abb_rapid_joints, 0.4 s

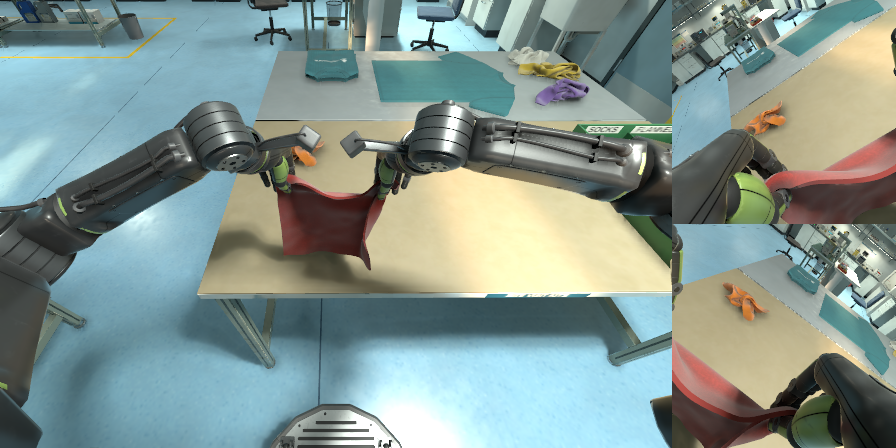R joints 89 39 -87 114 54 -78 77, 504 -85 1062, 5 7 -100, 100 5 5, 0, tips 16 39 125, 21 54 127, 7 52 126, -13 47 122, -28 49 109. L joints 69 37 -62 115 47 -87 66, 506 95 1063, 4 -14 -99, -100 5 -5, 0, tips 11 -46 121, 18 -57 125, 4 -57 125, -13 -51 122, -28 -53 109. Torso joints 477. Base. Head 0 50. Camera 97 5 1441, 64 0 -77, 0 -100 0
T_ROB_R: MoveAbsJ [89.5,38.8,-86.6,114.5,53.6,-78.0,77.0], vmax, fine, tool0;
T_ROB_R: g_MoveTo 0.0;
T_ROB_R: Set_thumb [16.2,38.9,125.5];
T_ROB_R: Set_index [21.0,54.0,126.7];
T_ROB_R: Set_middle [6.8,52.4,126.2];
T_ROB_R: Set_ring [-12.7,46.8,121.9];
T_ROB_R: Set_little [-27.8,49.0,109.4];
T_ROB_L: MoveAbsJ [69.3,36.9,-62.0,114.7,46.7,-87.4,66.1], vmax, fine, tool0;
T_ROB_L: g_MoveTo 0.0;
T_ROB_L: Set_thumb [11.2,-46.2,120.6];
T_ROB_L: Set_index [18.2,-57.3,125.1];
T_ROB_L: Set_middle [3.5,-56.9,125.1];
T_ROB_L: Set_ring [-12.6,-50.9,122.0];
T_ROB_L: Set_little [-28.0,-52.8,109.3];
Set_torso [477.0];
Set_base [0.0,0.0,0.0];
Set_head [0.1,50.0];

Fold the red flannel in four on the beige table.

T_ROB_R: MoveAbsJ [89.4,38.9,-86.6,113.8,54.0,-77.8,76.3], vmax, fine, tool0;
T_ROB_R: Set_thumb [20.5,80.2,103.2];
T_ROB_R: Set_index [19.1,28.8,114.6];
T_ROB_R: Set_middle [4.7,40.1,119.4];
T_ROB_R: Set_ring [-12.6,47.1,121.5];
T_ROB_R: Set_little [-27.8,49.3,109.4];
T_ROB_L: MoveAbsJ [69.5,36.4,-62.1,113.9,46.7,-87.3,65.8], vmax, fine, tool0;
T_ROB_L: Set_thumb [20.0,-72.1,105.8];
T_ROB_L: Set_index [19.8,-36.7,116.1];
T_ROB_L: Set_middle [4.5,-47.5,120.4];
T_ROB_L: Set_ring [-12.6,-51.3,122.0];
T_ROB_L: Set_little [-27.9,-52.8,109.3];
Set_base [51.4,-58.9,0.0];
Set_head [0.0,50.0];
